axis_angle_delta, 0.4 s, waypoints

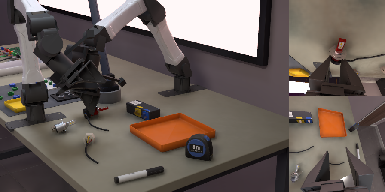R 349 -185 1040, 37 58 -73, 87 5 49, 52. L 135 -125 875, -5 -29 -95, 98 -22 1, 29. Camera 1586 -726 1441, -83 46 -32, 49 87 -2

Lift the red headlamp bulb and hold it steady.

right position: 0.0 0.0 0.0
left position: 0.9 2.3 3.6; rotation: -0.49 0.72 0.49 7.1; gripper: 1.9
